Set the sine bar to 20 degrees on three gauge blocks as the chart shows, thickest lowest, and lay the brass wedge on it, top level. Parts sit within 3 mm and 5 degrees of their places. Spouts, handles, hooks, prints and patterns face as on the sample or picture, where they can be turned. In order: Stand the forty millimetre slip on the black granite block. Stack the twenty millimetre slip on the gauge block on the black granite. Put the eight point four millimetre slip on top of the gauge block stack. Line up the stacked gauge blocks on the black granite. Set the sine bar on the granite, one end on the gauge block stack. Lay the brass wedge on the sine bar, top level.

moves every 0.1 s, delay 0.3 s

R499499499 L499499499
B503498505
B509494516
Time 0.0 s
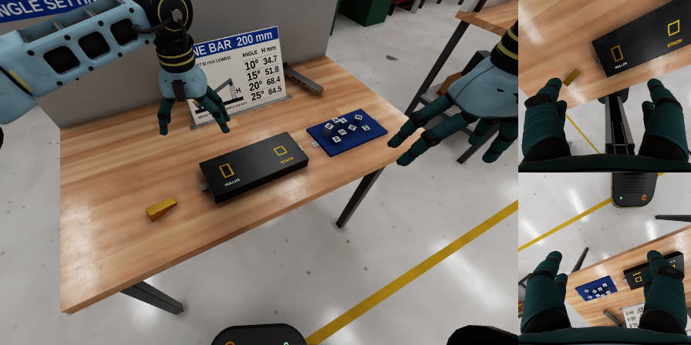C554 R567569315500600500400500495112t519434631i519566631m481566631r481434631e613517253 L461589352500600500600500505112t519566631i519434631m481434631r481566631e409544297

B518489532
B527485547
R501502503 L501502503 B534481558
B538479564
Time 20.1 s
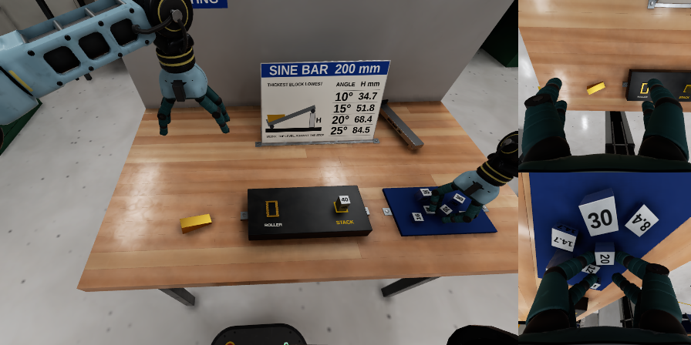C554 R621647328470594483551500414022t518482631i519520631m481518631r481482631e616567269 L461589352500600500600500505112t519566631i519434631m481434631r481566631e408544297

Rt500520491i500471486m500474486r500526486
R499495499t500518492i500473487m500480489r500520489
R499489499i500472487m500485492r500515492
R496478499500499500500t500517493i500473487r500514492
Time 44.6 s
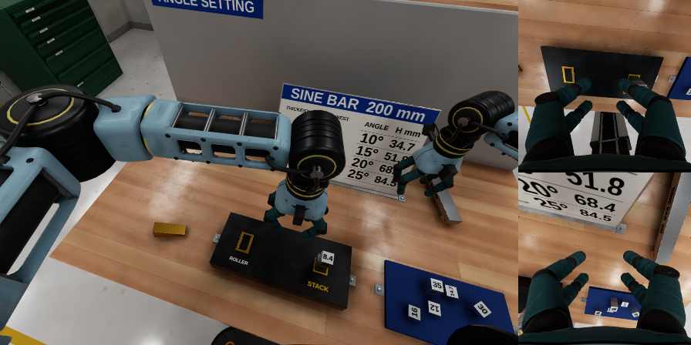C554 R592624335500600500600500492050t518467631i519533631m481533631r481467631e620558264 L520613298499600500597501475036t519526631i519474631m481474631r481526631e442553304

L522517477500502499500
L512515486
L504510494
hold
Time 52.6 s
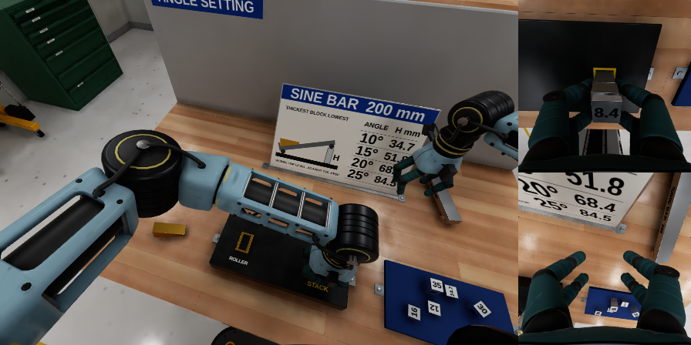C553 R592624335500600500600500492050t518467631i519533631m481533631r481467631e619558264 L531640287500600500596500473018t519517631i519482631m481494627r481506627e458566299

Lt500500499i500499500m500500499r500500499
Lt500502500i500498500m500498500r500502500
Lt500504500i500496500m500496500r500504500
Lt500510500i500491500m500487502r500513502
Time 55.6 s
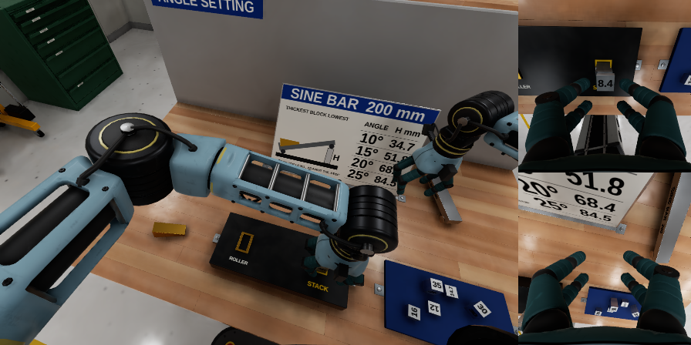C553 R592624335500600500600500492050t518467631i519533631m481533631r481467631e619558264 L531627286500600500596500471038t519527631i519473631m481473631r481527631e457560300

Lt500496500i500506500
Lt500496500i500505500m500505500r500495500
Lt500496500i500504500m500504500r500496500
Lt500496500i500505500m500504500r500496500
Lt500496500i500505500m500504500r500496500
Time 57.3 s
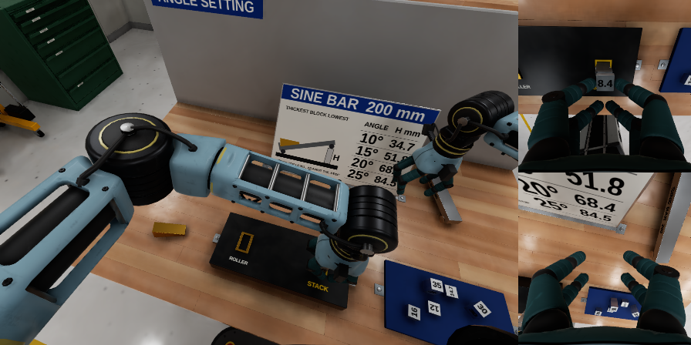C553 R592624335500600500600500492050t518467631i519533631m481533631r481467631e619558264 L531627286500600500596500471024t519521631i519481631m481492631r481509631e457560300

Lt500498500i500503500m500502500r500496500
Lt500501500i500499500r500497501
Lt500498499i500503499m500502499r500499499
Lt500494498i500509497m500507496r500493496
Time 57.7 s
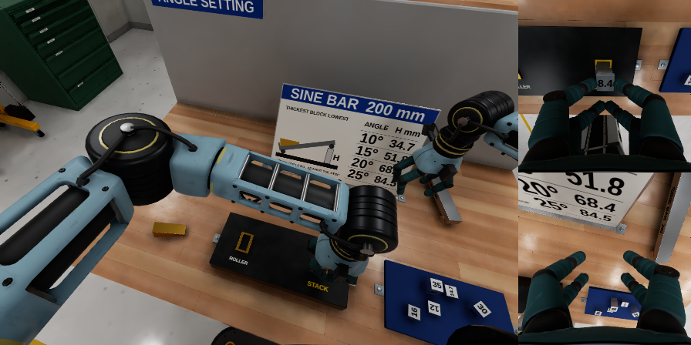C553 R592624335500600500600500492050t518467631i519533631m481533631r481467631e619558264 L531627286500600500596500471021t519519631i519482631m481494631r481507631e457560300

Lt500492498i500512496m500509495r500491495
hold
L499499499
L498498500t500494498
L498498501
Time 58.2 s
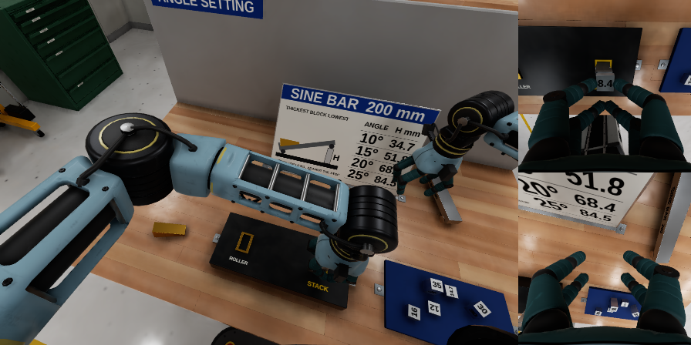C553 R592624335500600500600500492050t518467631i519533631m481533631r481467631e619558264 L531627286500600500596500471019t519518631i519483631m481495630r481507630e457560300

L497499501
L498500500
hold
L499500499
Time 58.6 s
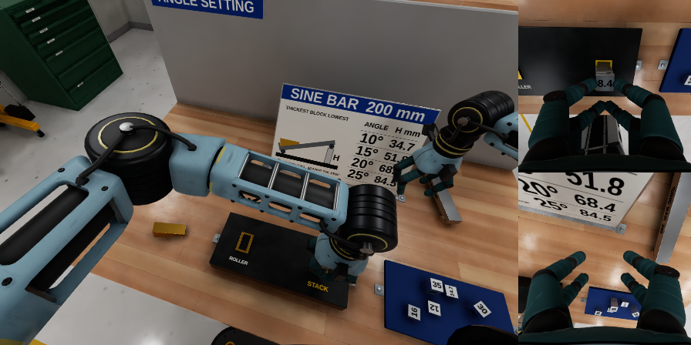C553 R592624335500600500600500492050t518467631i519533631m481533631r481467631e619558264 L531626287500600500596500471019t519518631i519483631m481495630r481507630e457560301

hold
hold
hold
L498500500
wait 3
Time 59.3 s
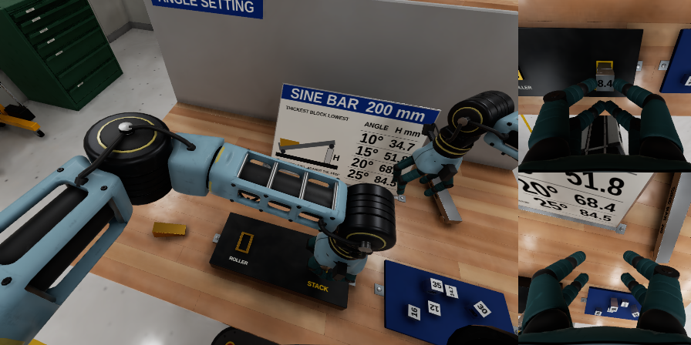C553 R592624335500600500600500492050t518467631i519533631m481533631r481467631e619558264 L531627287500600500596500471019t519518631i519483631m481495630r481507630e456560301

Lt500496498i500508497m500506497r500494497
Lt500498499i500503499m500502499r500498499
Lt500501500i500499500m500499500r500501500
Lt500503500i500497500m500497500r500503500
Lt500505500i500495500m500495500r500505500
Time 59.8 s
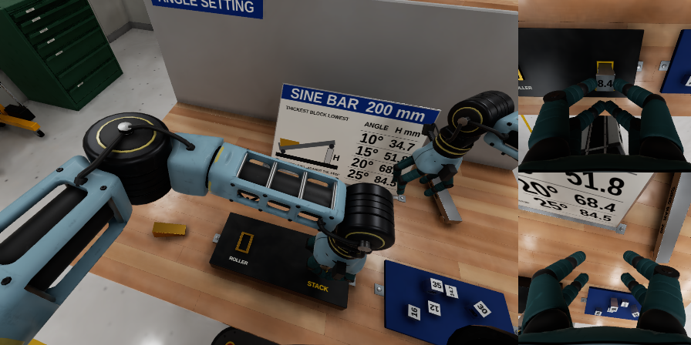C553 R592624335500600500600500492050t518467631i519533631m481533631r481467631e619558264 L531627287500600500596500471020t519519630i519483631m481495630r481507630e456560301

Lt500511500i500489500m500482500r500516500
Lt500506501i500493500m500482501r500516501
Lt500501500i500497500
Lt500498500r500506500
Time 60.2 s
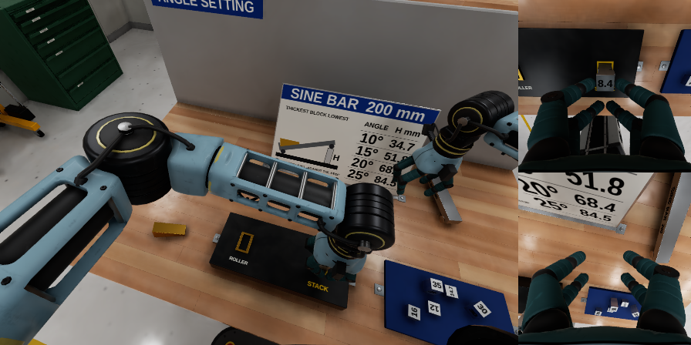C553 R592624335500600500600500492050t518467631i519533631m481533631r481467631e619558264 L531627287500600500596500471032t519525631i519477631m481488631r481514631e456560301

Lm500497500
hold
hold
R504500498 L499493499t500504500i500496500m500496500r500504500
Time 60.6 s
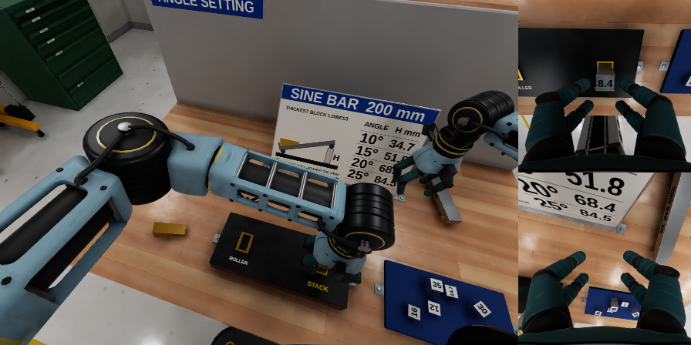C553 R592624335500600500600500492050t518467631i519533631m481533631r481467631e619558264 L531627287500600500596500471036t519526631i519474631m481474631r481526631e456560301

R511502497 L497486499m500496500
R524505495 L490479501t500503500
R535508493 L480477504500502500500r500502500
R543510495 L465484509500506500500
R545511499 L453494513500510500500
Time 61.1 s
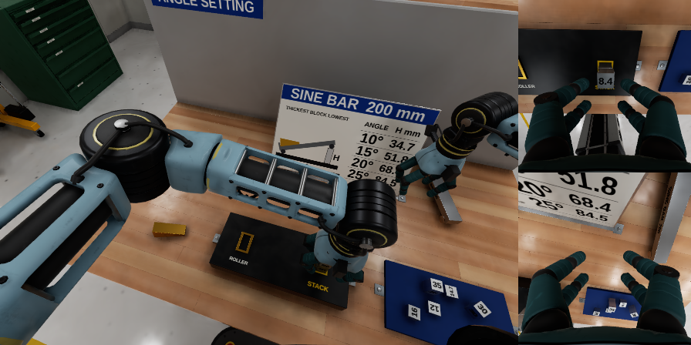C553 R596625334500600500600500492050t518467631i519533631m481533631r481467631e620558262 L530623287500600500596500471043t519530631i519471631m481471631r481529631e455558301

R543511507 L446503516500515501500
R540511513 L445508516500519501500
R535511521 L447511515500522501500
R530511527 L448512514500523501500
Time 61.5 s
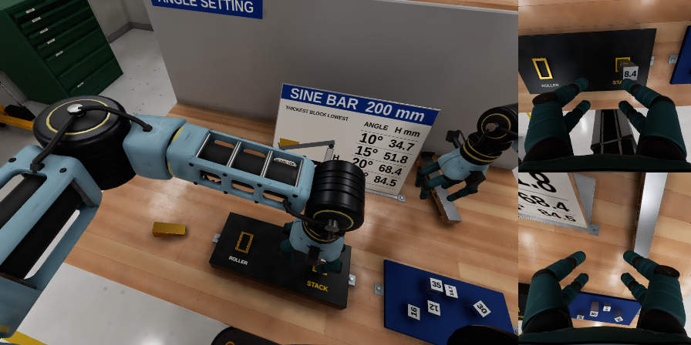C553 R614630335499600500600501492050t518467631i519533631m481533631r481467631e621558260 L513620293501600500591499458044t519530631i519470631m481470631r481530631e440555304

R526512531 L448512514500523501500
R523514531 L448511514500522501500
R515514522 L448511514499522501500
R507513512501499498500 L448511514499522501500
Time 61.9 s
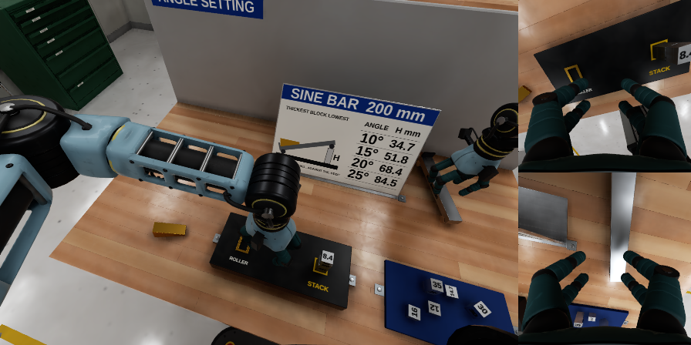C553 R624634343499600499600501492050t518467631i519533631m481533631r481467631e617562269 L497623298501600501578500437044t519530631i519470631m481470631r481530631e421555302

R502508504 L448511514500522501500
L449510514500522500500
L449510514500522500500
L449511514500522500500
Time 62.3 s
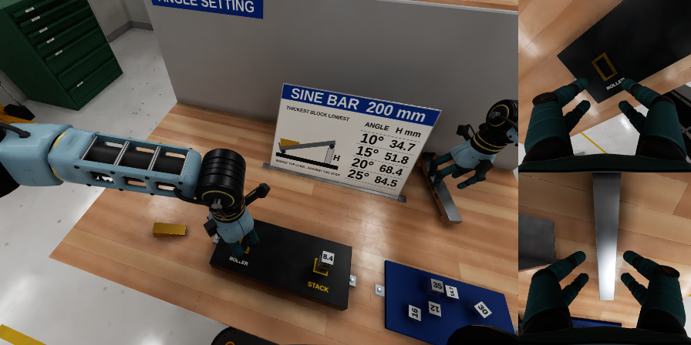C554 R628638349500600500600500493050t518467631i519533631m481533631r481467631e613565276 L479627303500600500558500418044t519530631i519470631m481470631r481530631e404555295

L448511514501522501500
L448511515501522501500
L447511515500522501500
L447511515500520501500
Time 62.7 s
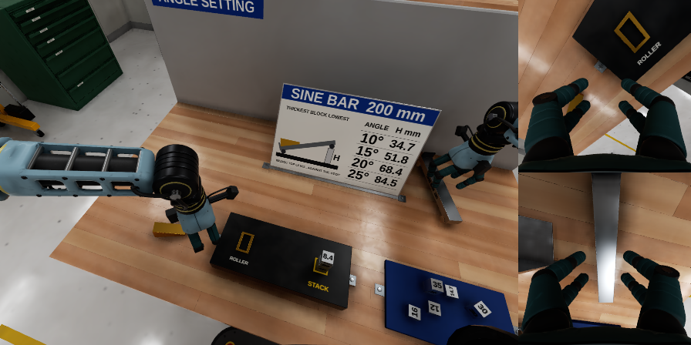C554 R629639350500600500600500493050t518467631i519533631m481533631r481467631e613565276 L458632309501600500530500405044t519530631i519470631m481470631r481530631e390555285

L450512514500515500500e481497476
L457513511500510500500
L471513508
L484511504500502501500
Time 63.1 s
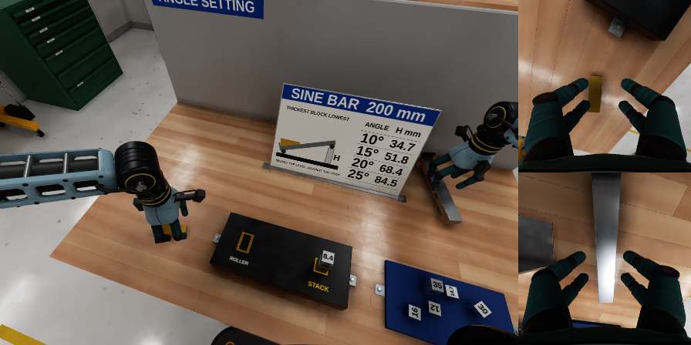C553 R629638350500600500600500493050t518467631i519533631m481533631r481467631e613565276 L440636315501600500508500400044t519530631i519470631m481470631r481530631e381554275

L494508501
hold
hold
hold
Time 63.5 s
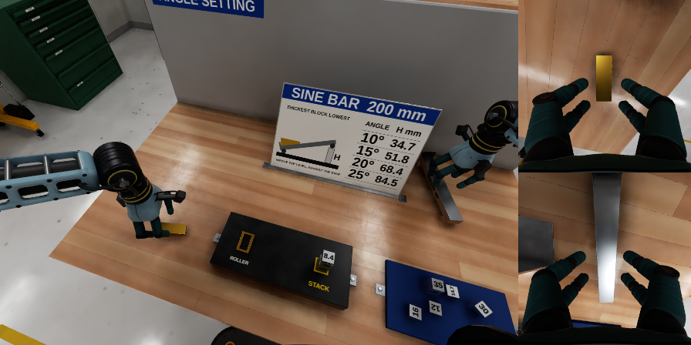C554 R629638350500600500600500493050t518467631i519533631m481533631r481467631e613565276 L434639317500600499505499400044t519530631i519470631m481470631r481530631e379554272

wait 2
R500504499
R501509499
R502515499
R501518499
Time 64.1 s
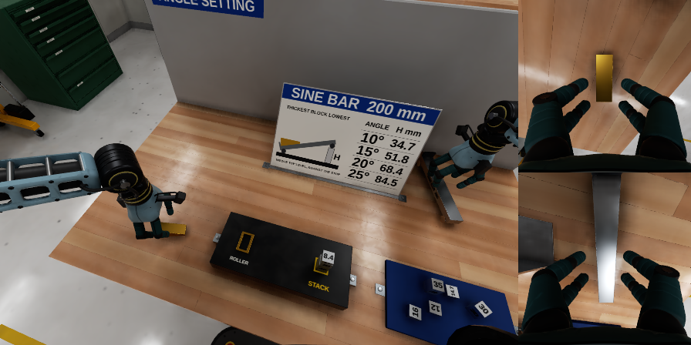C553 R629639350500600500600500493050t518467631i519533631m481533631r481467631e613565276 L434640317500600499505499400044t519530631i519470631m481470631r481530631e380555272

R500517499
R500512499
R499506499
hold
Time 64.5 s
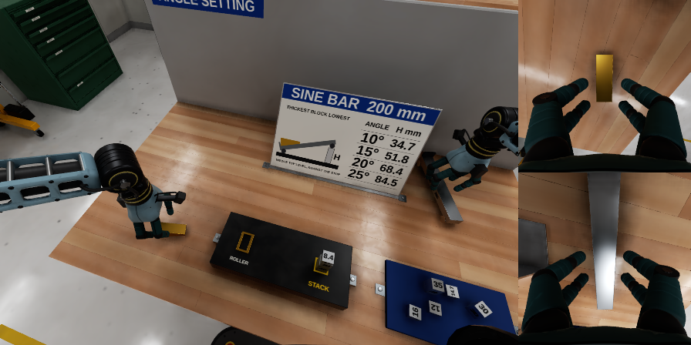C554 R629644350500600500600500493050t518467631i519533631m481533631r481467631e611568278 L434640317500600499505499400044t519530631i519470631m481470631r481530631e380554272

hold
hold
Rt500505500i500495500m500495500r500505500
hold
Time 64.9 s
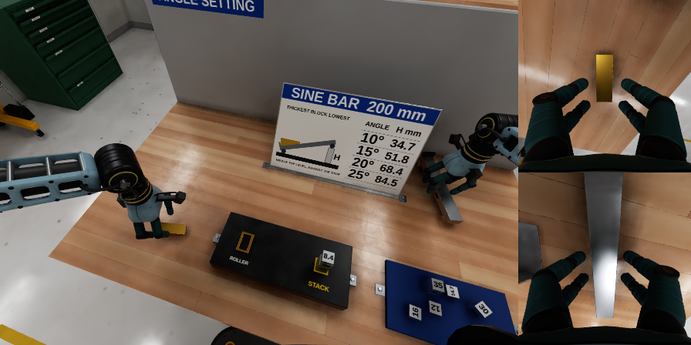C554 R629646350500600500600500493050t518467631i519533631m481533631r481467631e611569278 L434640317500600499505499400044t519530631i519470631m481470631r481530631e380554272

Rt500505500i500495500m500495500r500505500
Rt500505500i500495500m500495500r500505500
Rt500505500i500495500m500495500r500505500
Rt500505500i500495500m500495500r500505500
Rt500505500i500495500m500495500r500505500
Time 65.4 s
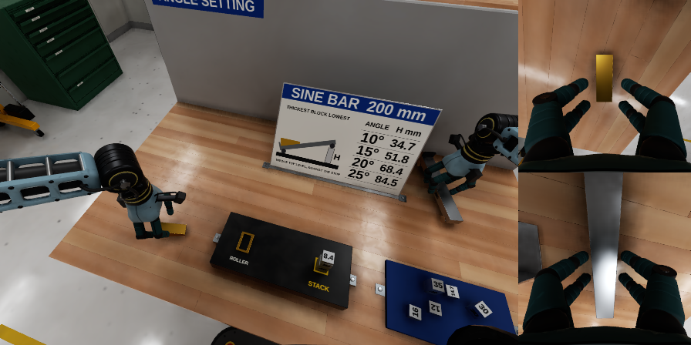C554 R629646350500600500600500493039t518473631i519528631m481527631r481473631e611569278 L434640317500600499505499400044t519530631i519470631m481470631r481530631e380554272

Rt500499500i500495500m500495500r500505500
Rt500504499i500494498m500493498r500507498
Rt500513496i500480493m500480493r500520493
Rt500522491i500469486m500469485r500532485
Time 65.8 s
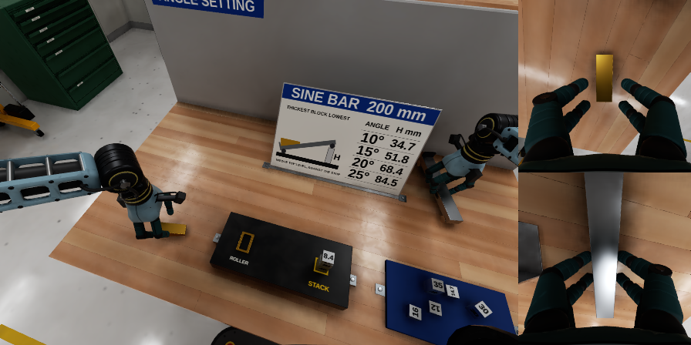C554 R630646350500600500600500493030t518477631i519523631m481523631r481477631e611569278 L434640317500600499505499400044t519530631i519470631m481470631r481530631e380554272

Rt500523490i500467484m500466483r500535482
hold
hold
Rr500533483
R500499499500501501500
R500498499
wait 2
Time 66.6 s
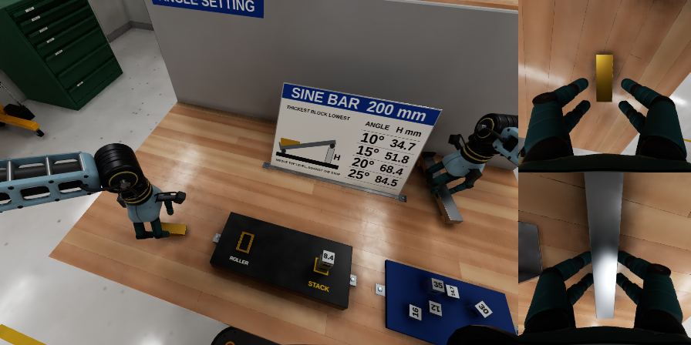C554 R630647350500600500600500493028t518478630i519522631m481522631r481478631e611569279 L434640317500600499505499400044t519530631i519470631m481470631r481530631e380554272

R500491498
R500483496
R496471486
R491460473
R486457456
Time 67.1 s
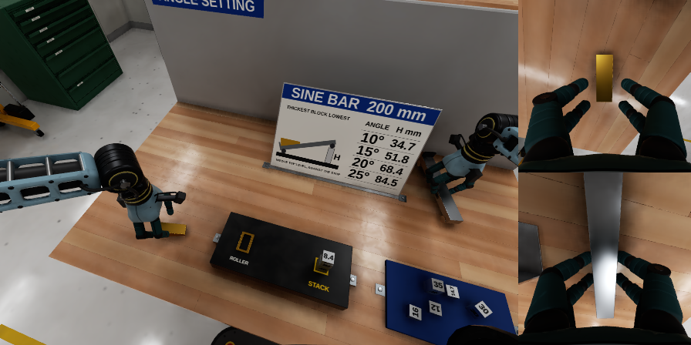C554 R629646349500600500600500493028t518478630i519522631m481522631r481478631e611568277 L434640316500600499505499400044t519530631i519470631m481470631r481530631e379554272

R482455445
R478459441500499500500
R473464442
R465470448498494501500
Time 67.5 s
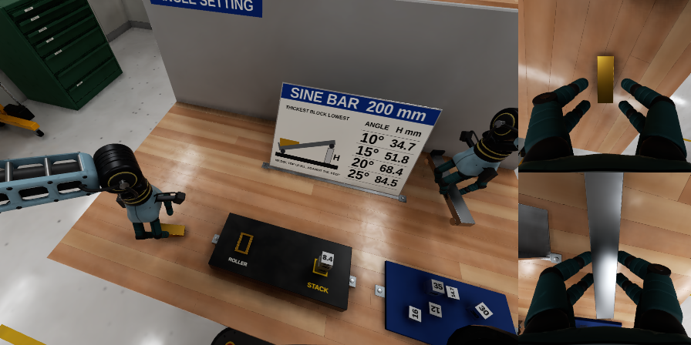C554 R627635339500600500600500493028t518478630i519522631m481522631r481478631e620559261 L434639316500600499505499400044t519530631i519470631m481470631r481530631e379554271

R456474454497489501500
R450478464495484501500
R448481471494481500500
R448484478494479500500
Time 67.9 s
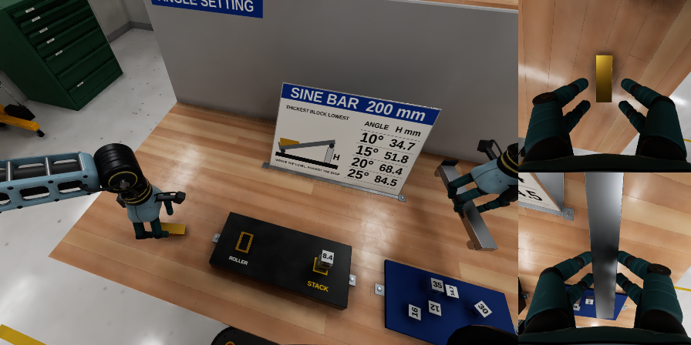C554 R617624320500600500600500497028t518478630i519522631m481522631r481478631e623550244 L434639317500600499505499400044t519530631i519470631m481470631r481530631e379554272

R447486482494478499500
R446488486494477499500
R444489488494477499500
R443490490495478498500
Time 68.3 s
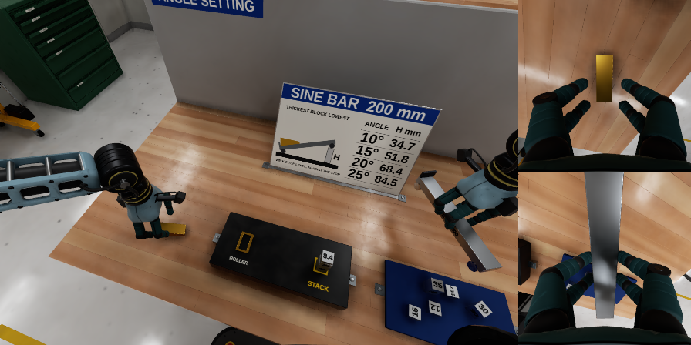C554 R599619310502600493598500520028t518478630i519522631m481522631r481478631e624549243 L434640317500600499505499400044t519530631i519470631m481470631r481530631e379555272

R443491491495478498500e493518542
R443492492495478498500e488518547
R443492493495478497500
R444492493496478497500
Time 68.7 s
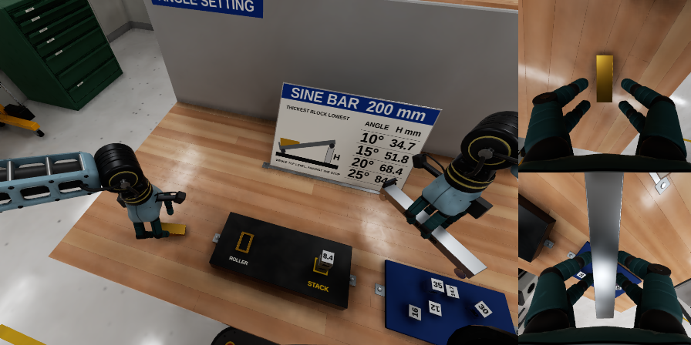C554 R578617306508599487587499549028t518478630i519522631m481522631r481478631e622555254 L434640317500600499505499400044t519530631i519470631m481470631r481530631e379555272

R444492494496478497500
R444492493496478496500
R443492492496478496500e458509557
R443492492497478496500e453494556
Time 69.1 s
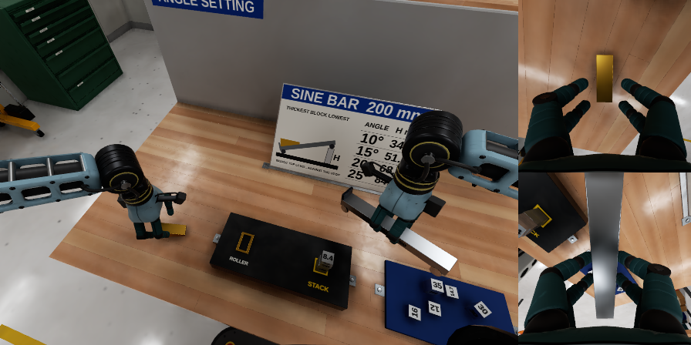C554 R561616304515598485572500569028t518478630i519522631m481522631r481478631e615562273 L434640316500600499505499400044t519530631i519470631m481470631r481530631e379555272

R443492493497478496500e447481554
R442492492498479496500e440473550
R439492492498481496500e435469544
R438496492499486497500e430469536 Le499502499
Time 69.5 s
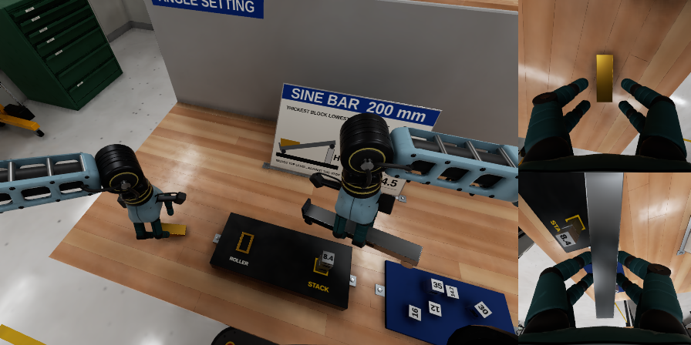C554 R538615301526596486548500588028t518478630i519522631m481522631r481478631e599563293 L434640316500600499505499400044t519530631i519470631m481470631r481530631e380555272

R440503492500491499500t500521492i500467483m500466483e433479526
R452515493500496500500e448496515
R467523495
R484523497
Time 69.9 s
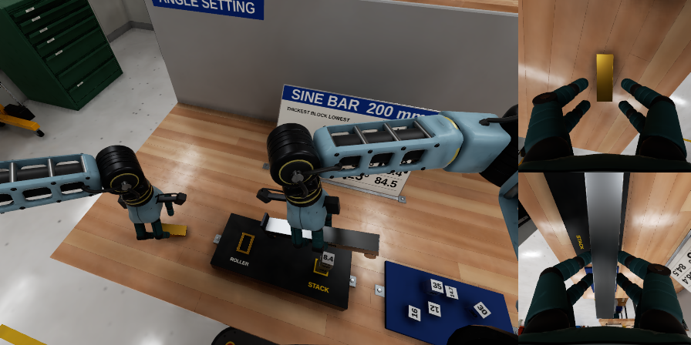C554 R520615299533594490530500595028t518478630i519522631m481522631r481478631e574554307 L434641316500600500505500400044t519530631i519470631m481470631r481530631e380556272

R495518498
R500509499
hold
L500499498
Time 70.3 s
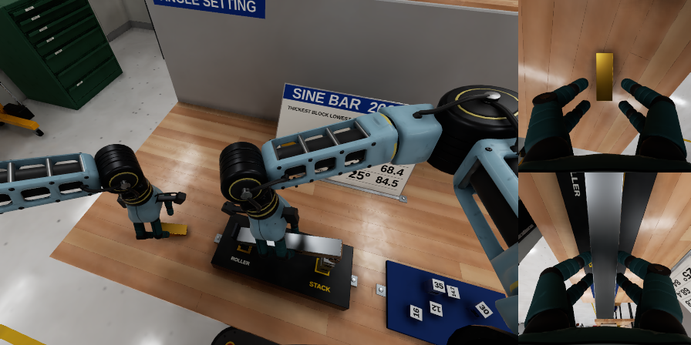C554 R509623298534594491528500596028t518478630i519522631m481522631r481478631e565557309 L435640316500600499505499400044t519530631i519470631m481470631r481530631e380555272

hold
hold
R501498500
R502501501
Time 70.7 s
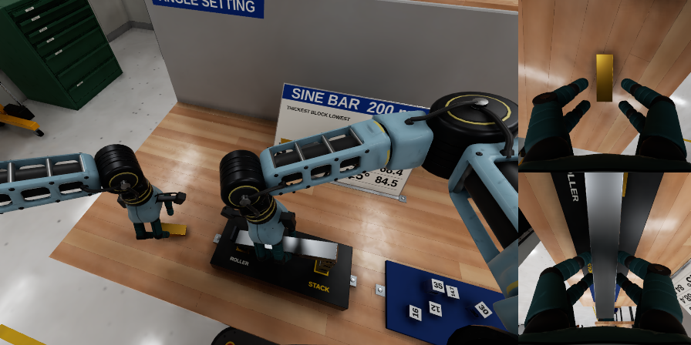C554 R509625298533594490528500596028t518478630i519522631m481522631r481478631e565558309 L434640316500600499505499400044t519530631i519470631m481470631r481530631e380555271

R503503501
R502504500501501501500
R501503499
R500501499
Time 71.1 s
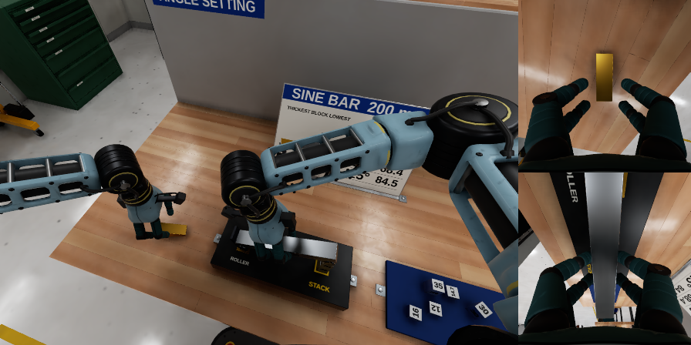C554 R509627299533594490528500596028t518478630i519522631m481522631r481478631e565558309 L434640316500600499505499400044t519530631i519470631m481470631r481530631e380555271

hold
hold
R501500499t500516495i500474489m500473489r500526489
Rt500506498i500491497m500490497r500509497
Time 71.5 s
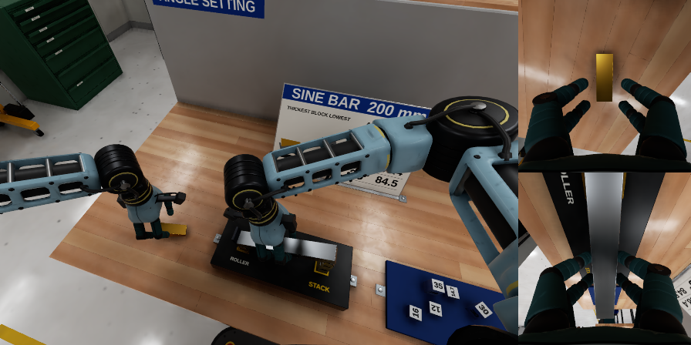C554 R509629299532594491529499596028t518478630i519522631m481522631r481478631e566559309 L434640316500600499505499400044t519530631i519470631m481470631r481530631e380555272

R501500499500500500500t500499500i500501500m500501500r500499500
Rt500497500i500503500m500503500r500497500
Rt500495500i500505500m500505500r500495500
Rt500490500i500510500m500510500r500490500
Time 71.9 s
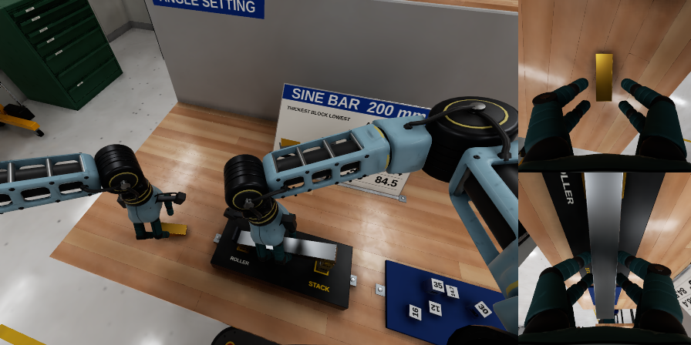C553 R509629299532594491529499596030t518477630i519523631m481523631r481477631e566559309 L434640317500600500505500400044t519530631i519470631m481470631r481530631e380555272

Rt500492500i500508500
Rm500506500r500495500
Rm500502500
Rt500500501
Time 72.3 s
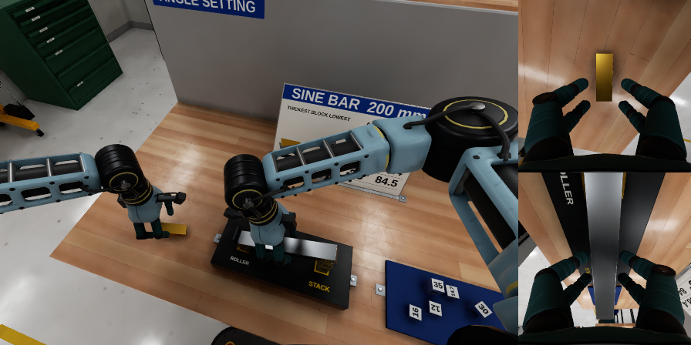C554 R509629299532594491529499596047t518468630i519531631m481531631r481469631e566559309 L435640316500600499505499400044t519530631i519470631m481470631r481530631e380555272

R501499499
R500494499 L501502499
R500488500 L502506500
R502479502 L503513500501500500500
R508472504500500501500 L503517500
R519469508501500504500 L502518499
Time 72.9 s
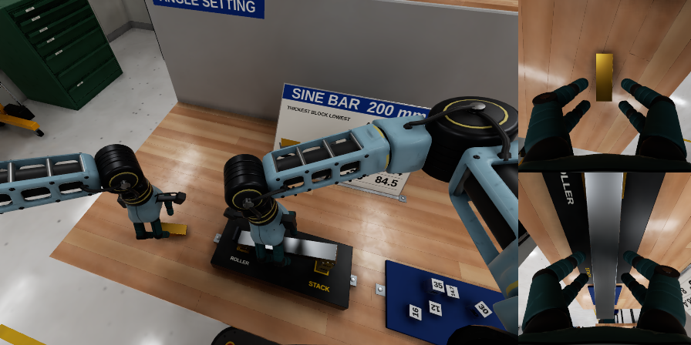C553 R509627299532594491529499596050t518467631i519533631m481533631r481467631e566558309 L435641317500600499505499400044t519530631i519470631m481470631r481530631e380556272

R530470512502500507500 L501516499
R541473515503500511500 L502512498
R550476517504500513500 L502509499
R554477518504500514500
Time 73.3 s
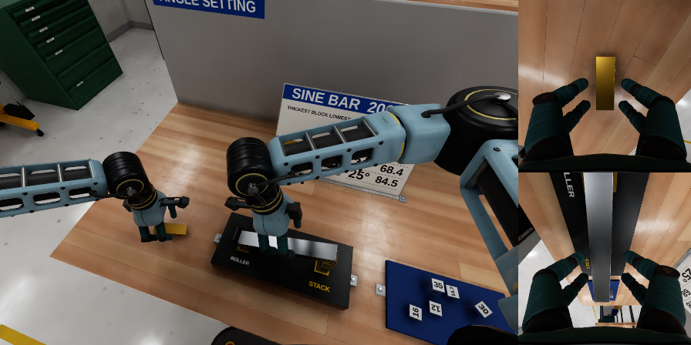C554 R515617302528596492529499596050t518467631i519533631m481533631r481467631e575553307 L435647317500600500505500400044t519530631i519470631m481470631r481530631e382558274

R554479518504500514500
R550481517504500513500
R544483516504500510500
R533487512502500506500
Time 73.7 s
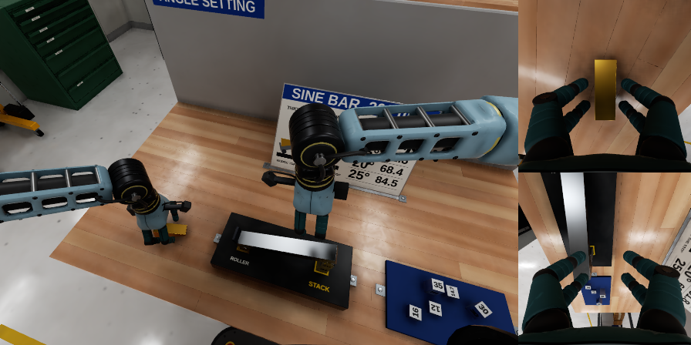C554 R532609309510599497529500596050t518467631i519533631m481533631r481467631e600550293 L435650317500600500505500400044t519530631i519470631m481470631r481530631e382559274

R522491507501500503500
R510495504
R504498501
hold
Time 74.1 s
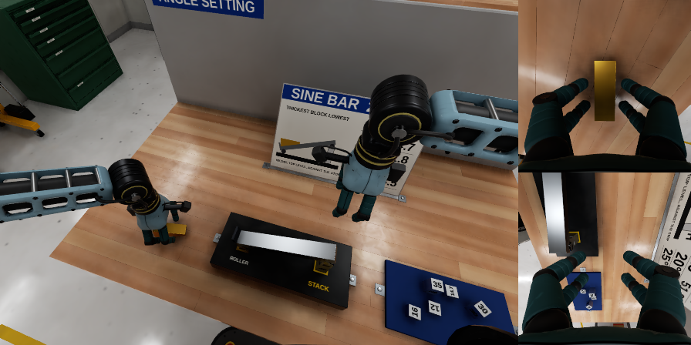C553 R544604314500600500529500596050t518467631i519533631m481533631r481467631e612550280 L435650317500600500505500400044t519530631i519470631m481470631r481530631e382559275

hold
hold
hold
hold
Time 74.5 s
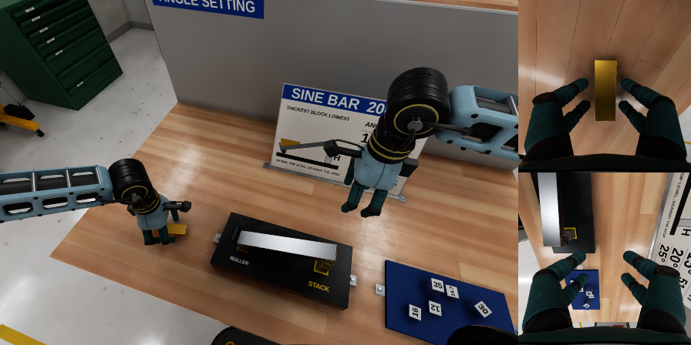C553 R546603315500600500529500596050t518467631i519533631m481533631r481467631e613550279 L435650317500600500505500400044t519530631i519470631m481470631r481530631e382559275

R500501499 L501500499
hold
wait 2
Lt500495500i500505500m500505500r500495500
hold
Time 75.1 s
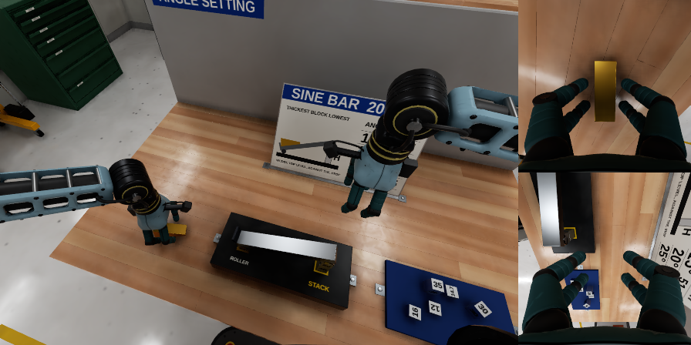C553 R546604315500600500529500596050t518467631i519533631m481533631r481467631e613550279 L435650317500600500505500400043t519530631i519470631m481470631r481530631e382559275

Lt500495500i500505500m500505500r500495500
Lt500495500i500505500m500505500r500495500
Lt500495500i500505500m500505500r500495500
Lt500495500i500505500m500505500r500495500
Lt500495500i500505500m500505500r500495500
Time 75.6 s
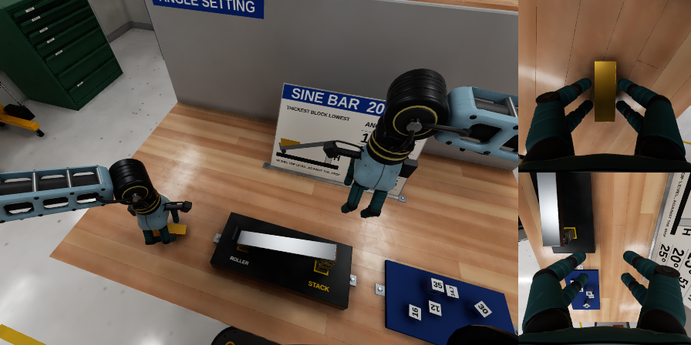C553 R546604315500600500529500596050t518467631i519533631m481533631r481467631e613550279 L435650317500600500505500400032t519524631i519475631m481476631r481524631e382559275

Lt500501500i500505500m500505500r500499500
Lt500495498i500509497m500509497r500492497
Lt500489496i500517494m500517494r500483494
L500498499t500484494i500522490m500522490r500476490
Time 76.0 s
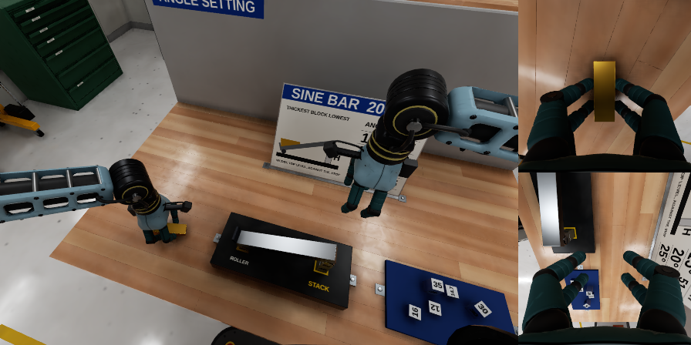C553 R546604315500600500529500596050t518467631i519533631m481533631r481467631e613550279 L435650317500600500505500400025t519521631i519480632m481480632r481521631e382559275

L500493498
L502485498
L510473497500501499500
L521465494500502498500
L536462491500506495500e505488508
